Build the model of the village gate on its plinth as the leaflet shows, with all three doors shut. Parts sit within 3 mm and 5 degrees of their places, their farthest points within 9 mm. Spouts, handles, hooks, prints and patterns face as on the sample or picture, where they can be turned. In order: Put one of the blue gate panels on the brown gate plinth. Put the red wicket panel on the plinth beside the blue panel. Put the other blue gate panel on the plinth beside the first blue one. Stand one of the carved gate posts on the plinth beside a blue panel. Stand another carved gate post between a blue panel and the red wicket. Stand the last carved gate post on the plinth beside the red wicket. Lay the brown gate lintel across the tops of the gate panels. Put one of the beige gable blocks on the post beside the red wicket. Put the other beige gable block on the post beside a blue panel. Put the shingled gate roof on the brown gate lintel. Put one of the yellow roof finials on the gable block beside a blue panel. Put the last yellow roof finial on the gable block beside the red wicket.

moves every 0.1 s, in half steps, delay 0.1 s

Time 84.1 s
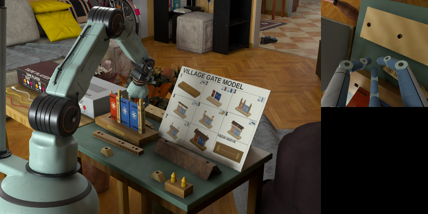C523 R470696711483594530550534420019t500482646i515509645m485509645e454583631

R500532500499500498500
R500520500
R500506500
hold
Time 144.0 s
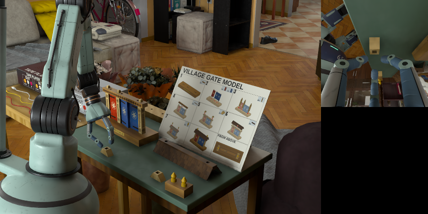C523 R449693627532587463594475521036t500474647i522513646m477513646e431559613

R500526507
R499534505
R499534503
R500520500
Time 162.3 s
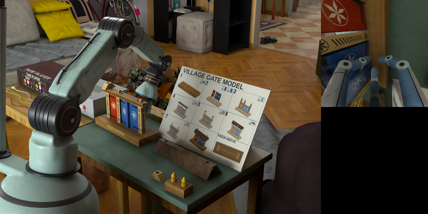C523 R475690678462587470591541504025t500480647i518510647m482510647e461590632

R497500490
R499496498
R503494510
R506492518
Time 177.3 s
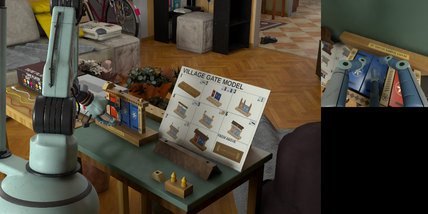C523 R454688665566570526465499594024t500480646i517510646m483510646e424563619

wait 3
R506504503499498498500
R510508506
R516510507
R516512507
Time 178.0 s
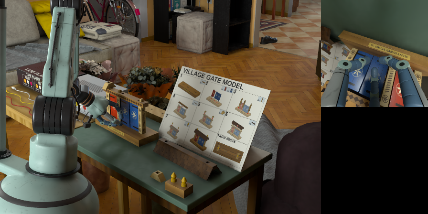C523 R456689666566570526464499593024t500480646i517510646m483510646e425564621

R513512506
R512508505498498501500
R510502506
R509500504
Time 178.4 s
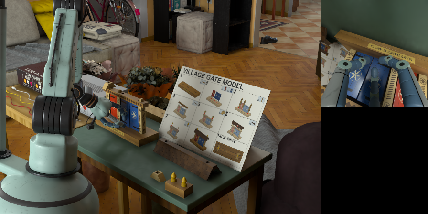C523 R459692667566571526463500593024t500480646i517510646m483510646e426565622

R506500503
R505500501
R500498500
R491494496
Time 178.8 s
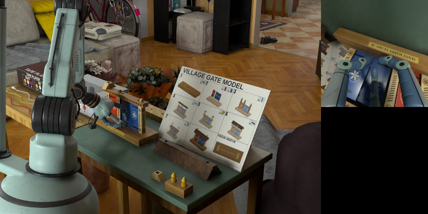C523 R460691668566571526463500593024t500480646i517510646m483510646e427565622

R483492494
R479490491
R480490493
R485494495
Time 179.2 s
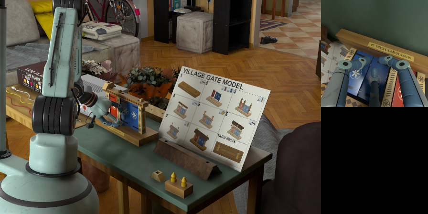C523 R456689666566570526463500593024t500480646i517510646m483510646e425563620

R492496498
hold
hold
hold
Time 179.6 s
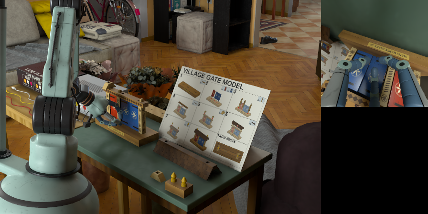C523 R455689666566571526463500593024t500480646i517510646m483510646e424563620

hold
R489490497t500494500i505503500m495503500
R479478496498498501500
R484468500497494502500
R498464501493490504500t500499500
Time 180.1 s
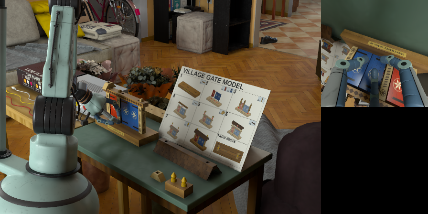C523 R452685666565571527461501592034t500474646i522513646m479513646e423560616

R519470485489486509500
R539480464485480511500
R560488440480470514500
R577492421477462516500
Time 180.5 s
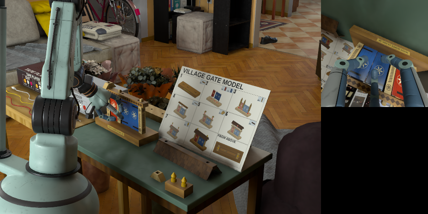C523 R460680658554579528446507584035t500474646i522513646m478513646e430552601

R584496410476456518500
R582498409477454520500
R556500433483466514500
R534502462491480508500
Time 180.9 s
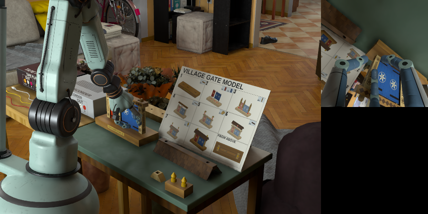C523 R475679641535589529422510562035t500474646i522513646m478513646e433547585

R521504476494486506500
R518504476494488506500
R518502476496490505500
R514502488497494502500
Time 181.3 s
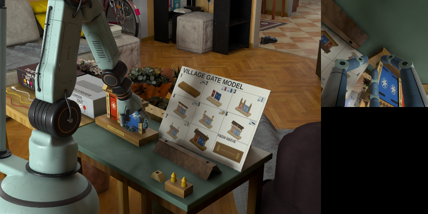C523 R480680635528591530416508554035t500474646i522513646m478513646e434547583

hold
hold
hold
R503500498499502498500
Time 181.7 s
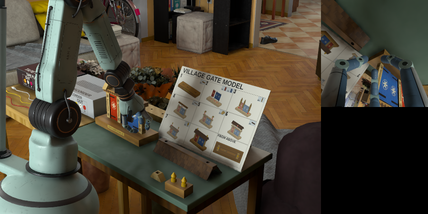C523 R480680635528591529416509553035t500474646i522513646m478513646e434547583

R516502488498508497500
R533504477494514494500
R542504464492518493500
R541504455488522495500
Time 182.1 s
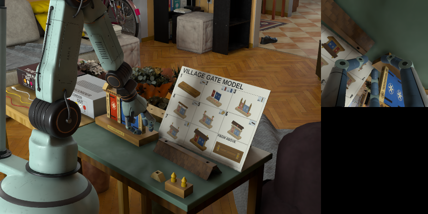C523 R488681629535591522422515561035t500474646i522513646m478513646e436547584

R537506449488524500500
R534510446488526503500
R528510449490528506500
R523510452493528511500
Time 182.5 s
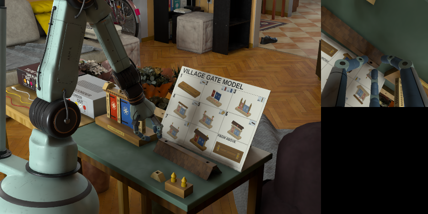C523 R495682619535593509434518573035t500474646i522513646m478513646e438548585

R519512452496528514500
R517512453498530513500
R515510454499530514500
R512510456500530516500
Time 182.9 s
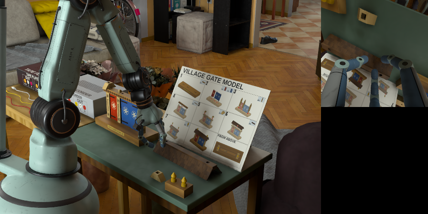C523 R498685608527596501449513585035t500474646i522513646m478513646e443549586

R509510460503532517500
R509510463506532518500
R504510467508530518500
R503508473511530519500
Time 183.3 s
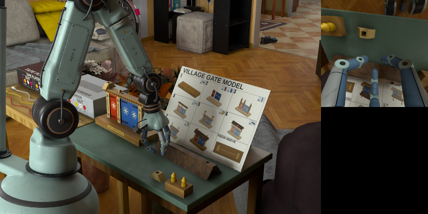C523 R500687599514599500469504595035t500474646i522513646m478513646e448551585

R501508478514530520500
R502506483515528519500
R503504485514528517500
R502504483514528517500
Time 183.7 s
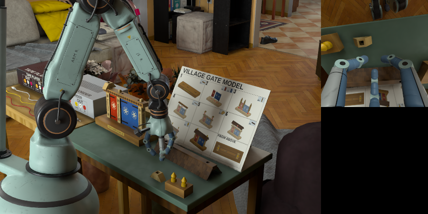C523 R500689595500600509491491599035t500474646i522513646m478513646e453552583

R496506477511526519500
R490506471508524521500
R489506472505522520500
R486506476505522520500
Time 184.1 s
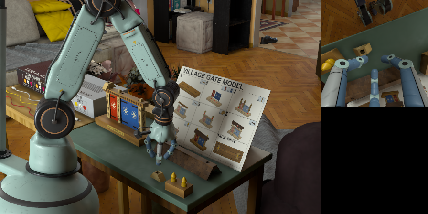C523 R498690589488598517512485598035t500474646i522513646m478513646e459554580

R485508478505520520500
R487508482504516519500
R489508488504512514500
R491510492504510511500
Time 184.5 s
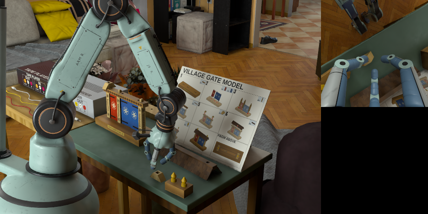C523 R495692586478595522526484595035t500474646i522513646m478513646e465557578

R493506495
R499502498499502503500
R500500500
hold
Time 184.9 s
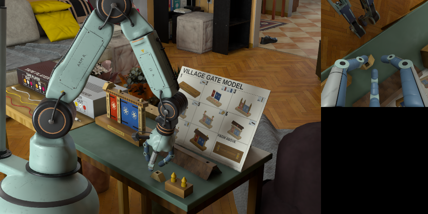C523 R494693585475594524530484594035t500474646i522513646m478513646e467558577

hold
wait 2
R507510496501500497500
R512522493
R510534494
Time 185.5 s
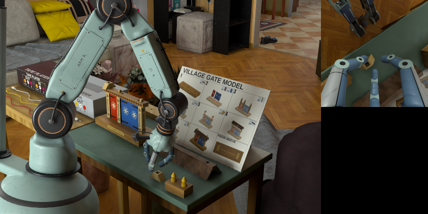C523 R495694584476594524529483594035t500474646i522513646m478513646e469559577

R503536498
R500524500
hold
hold
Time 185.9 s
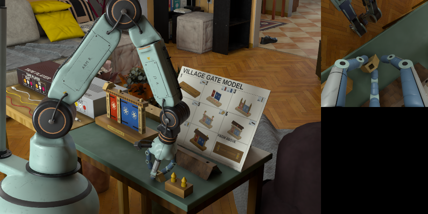C523 R496700584476594524529483594035t500474646i522513646m478513646e474562577

hold
Rt500510500i491495500m508495500
Rt500503499i496498499m504497499
Rt500503500i497498500m503498500
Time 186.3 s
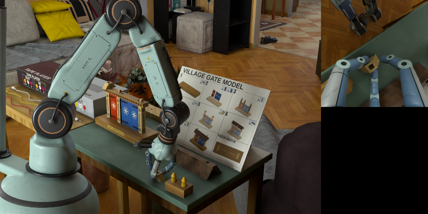C523 R496700584476594524529483594026t500478646i517510646m481512647e474562577

Rt500501500i499499500
Rt500506498i495497498m505496498
Rt500509497i491495496m510494496
Ri491495496m511493495
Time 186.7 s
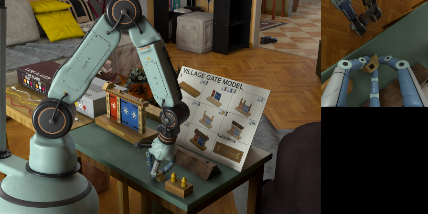C523 R496700584476594524529483594022t500480646i514508645m482512647e474562577

Rm509492495
Rm507490495
Rt500507497i499499499
Rm506490496
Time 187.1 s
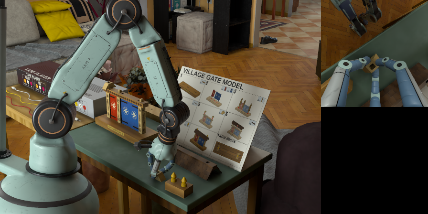C523 R496700584476594524529483594018t500480646i510506643m484512646e474562577

R501488502
R503470501500502500500
R505442504499508498500
R509414508497516499500
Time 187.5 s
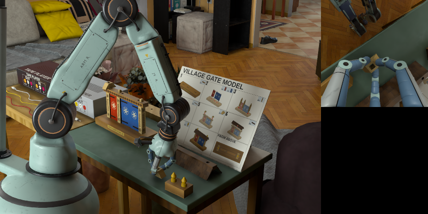C523 R497693584477594524532484593018t500480646i510505643m484512646e468558577

R514390513495524499500
R518376515493530500500i498500500m506489496
R517372522493538500500
R513374531495544499500
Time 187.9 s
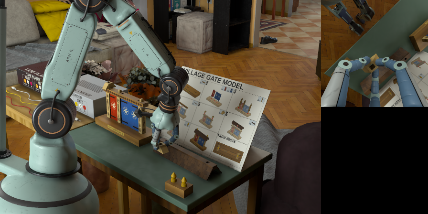C523 R501664589486596524556487582018t500480646i509506643m483511647e445548577

R510382550494550497500
R503398574494556497500
R494418598496560498500
R487440614499560498500
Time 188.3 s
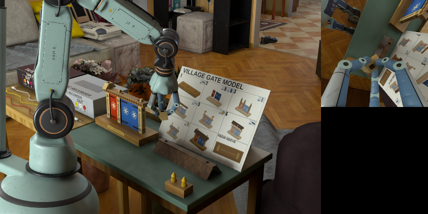C523 R501645603497597524581488557018t500480646i509506643m483511647e425544576

R483462623501558497500
R479480628502556496500
R476492631505552497500
R474500631505548497500i500500499m506489495
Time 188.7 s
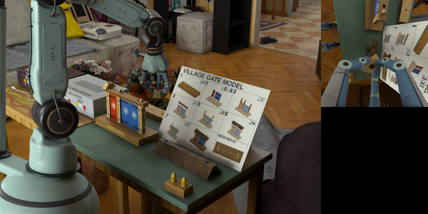C523 R497639631510597523597485519018t500480646i509506643m483511647e423544572

R472506627507546496500
R469510626507546496500
R466518610508540498500i499499500m507490496
R465524583508534498500
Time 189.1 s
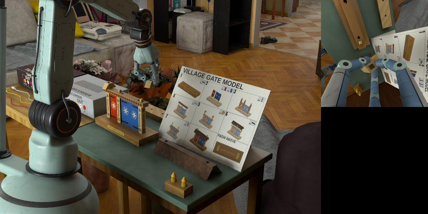C523 R490640657520595522597483486018t500480646i509506643m482511646e430545579

R463534544508526498500
R465544504506518499500
R469548483503514498500
R478546482503508498500
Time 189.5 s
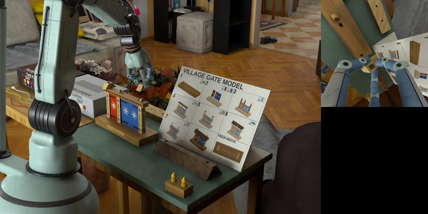C523 R483649661525594522594483469018t500480646i509505643m482511647e431546581

R488536491
R495518496
hold
hold
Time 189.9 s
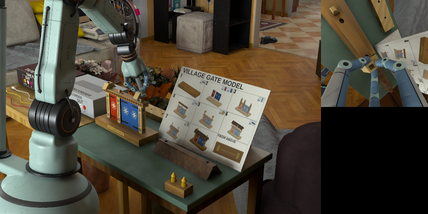C523 R481654660525594523593483468018t500480646i509505643m482511647e431546581

hold
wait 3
R505502501501502502500
R510506501
R507510500
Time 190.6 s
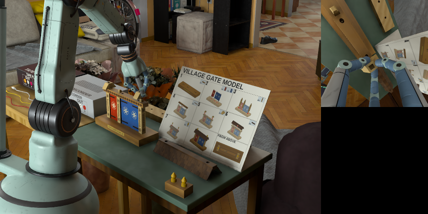C523 R482654660525594523593483467018t500480646i509505643m482511647e432546582

R503512501
R500512500
R500512500
R500508500
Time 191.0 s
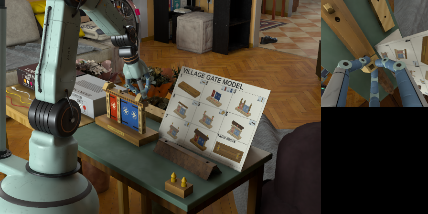C523 R483657660525594523593484467018t500480646i509505643m482511647e432547583

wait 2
R500502500t500504499m504495498
R500500500t500499500m501500500
R500500500t500498500i502501500m498501500
R500498500t500496500i504502500m496502500
R500490500t500496500i505503501m496502500
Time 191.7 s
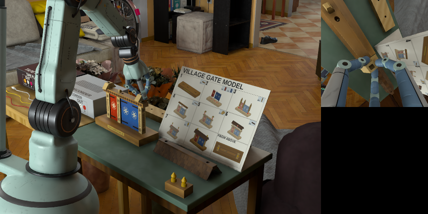C523 R483656660525594523593484467022t500478646i510506643m480512647e432547583

R500478500
R500472500i507504502m499500500
R500474500i507504502
R500484500i507504502
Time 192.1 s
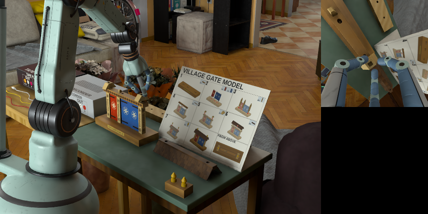C523 R483651660525594523593483467031t500475646i517510645m477513647e431546580

hold
Ri503502501
Ri502501501
Rt500506500i496498501m506496500
R500500500496500505500t500512500i491494500m511493499
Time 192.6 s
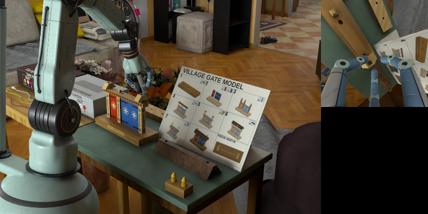C523 R483650660525594523593483467035t500475646i522513646m478513647e431546580

R500500500492500509500t500512500i490494500m511493500
R500500500488500511500t500502500i498498499m503498499
R500500500488500511500t500504498i493496497m507496497
R500500500488500511500t500501499i499499499m502499499
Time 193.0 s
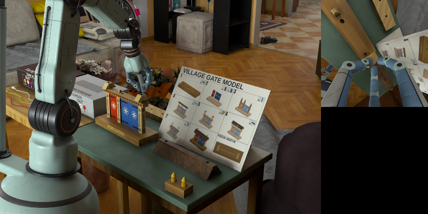C523 R482651660519597517594488468014t500485647i514508646m487507647e433547584

R500500500489502513500t500505498i494497498m506497498
R500500500489500513500t500507498i493496497m508496497
R500500500488500511500t500508497i491495496m509495495
R498500501490500510500t500505498
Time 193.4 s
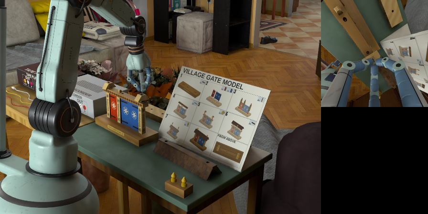C523 R482651659509599508595494469001t500491644i508504644m494504644e436549588

R498500501491500512500t500496502i503502502m497502502
R499504498492500509500t500498501i501501501m500500501
R498512497492500507500t500497502i503502502m498502502
R499518498t500502499i497499499m503498499
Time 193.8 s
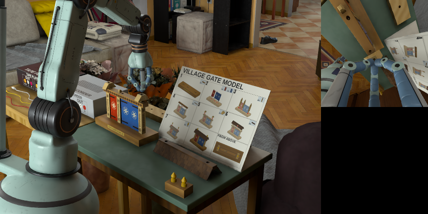C523 R481652659502600501595499469003t500490645i508505645m493504645e439550592

R500522500t500506497i493496496m507496496
R502524499t500500501i501500500m499500500
R502526499t500501500i498499499m502499499
R502522499t500502500i497499499m503498499
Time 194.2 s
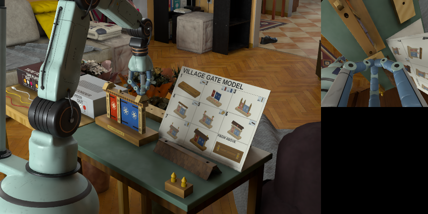C523 R481655659501600501595499469000t500492645i507504644m494503644e440551594

Rt500501500
Ri497498499
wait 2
R500518500
R500522500
R502522499
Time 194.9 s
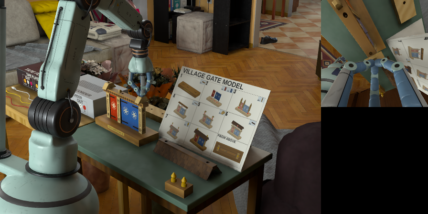C523 R481656659501600501595499469000t500493644i507504644m494504645e440551594

hold
hold
R502510499
R500496500
R500484500
